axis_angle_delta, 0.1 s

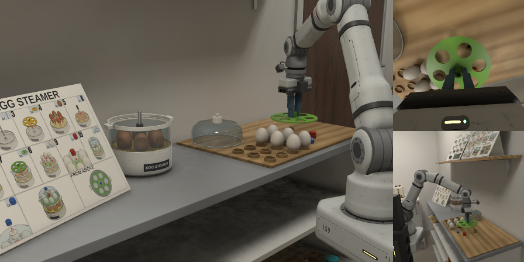R -67 -544 99, 0 1 -100, -99 -16 0, 19. Base. Camera 998 974 477, -41 -88 -24, -91 42 0

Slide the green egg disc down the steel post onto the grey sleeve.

position: 5.5 0.8 1.2; rotation: -0.36 -0.69 -0.63 0.7; gripper: 0.0
base: 0.0 0.0 0.0
